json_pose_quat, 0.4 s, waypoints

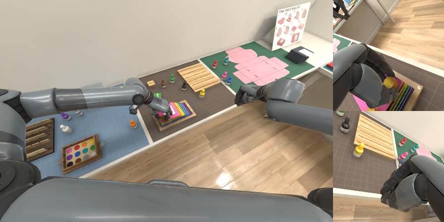R 521 -323 154, 1 1 -100, 100 8 1, 0, tips 16 41 123, 24 52 125, 6 50 124, -13 41 61. L 455 50 82, 0 -2 -100, -1 100 -2, 18, tips 17 -30 123, 25 -65 125, 6 -64 124, -13 -42 57. Base. Head 4 56. Camera 121 4 640, 56 4 -83, 7 -100 0
{"right": {"position": [0.521, -0.323, 0.154], "rotation": [0.002, 0.677, 0.736, 0.006], "gripper": 0.000, "thumb": [0.016, 0.041, 0.123], "index": [0.024, 0.052, 0.125], "middle": [0.006, 0.050, 0.124], "ring": [-0.013, 0.041, 0.061]}, "left": {"position": [0.455, 0.050, 0.082], "rotation": [0.001, 0.007, -1.000, 0.011], "gripper": 0.018, "thumb": [0.017, -0.030, 0.123], "index": [0.025, -0.065, 0.125], "middle": [0.006, -0.064, 0.124], "ring": [-0.013, -0.042, 0.057]}, "base": [0.000, 0.000, 0.000], "head": [0.068, 0.977]}

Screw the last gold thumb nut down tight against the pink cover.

{"right": {"position": [0.521, -0.322, 0.154], "rotation": [0.001, 0.677, 0.736, 0.006], "thumb": [0.017, 0.045, 0.122], "index": [0.024, 0.050, 0.124], "middle": [0.006, 0.050, 0.123], "ring": [-0.013, 0.042, 0.061]}, "left": {"position": [0.456, 0.048, 0.082], "rotation": [0.011, -0.397, -0.918, 0.015], "gripper": 0.004, "thumb": [0.018, -0.040, 0.120], "index": [0.025, -0.060, 0.123], "middle": [0.006, -0.060, 0.123], "ring": [-0.013, -0.042, 0.056]}}
